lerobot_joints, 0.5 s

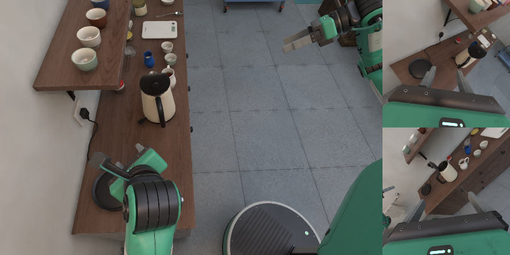R joints 61 59 -20 125 -95 85 48, 535 -265 447, 62 49 -61, 28 -87 -40, 110. L joints 60 52 -26 118 -119 91 45, 624 302 399, 73 -20 -65, -7 -97 22, 53. Torso joints 658. Camera 390 357 885, 32 -39 -86, -74 -67 2
{"right_j1.pos": 61.4, "right_j2.pos": 58.7, "right_j3.pos": -20.1, "right_j4.pos": 124.8, "right_j5.pos": -94.7, "right_j6.pos": 85.5, "right_j7.pos": 48.2, "right_grip.pos": 100, "left_j1.pos": 59.9, "left_j2.pos": 51.7, "left_j3.pos": -26.0, "left_j4.pos": 117.9, "left_j5.pos": -118.7, "left_j6.pos": 91.2, "left_j7.pos": 45.3, "left_grip.pos": 48, "t1.pos": 657.9}

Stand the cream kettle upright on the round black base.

{"right_j1.pos": 61.2, "right_j2.pos": 58.9, "right_j3.pos": -20.0, "right_j4.pos": 124.9, "right_j5.pos": -94.6, "right_j6.pos": 85.3, "right_j7.pos": 48.1, "right_grip.pos": 100, "left_j1.pos": 67.2, "left_j2.pos": 36.1, "left_j3.pos": -44.7, "left_j4.pos": 112.0, "left_j5.pos": -142.4, "left_j6.pos": 99.1, "left_j7.pos": 67.1, "left_grip.pos": 48, "t1.pos": 659.0}
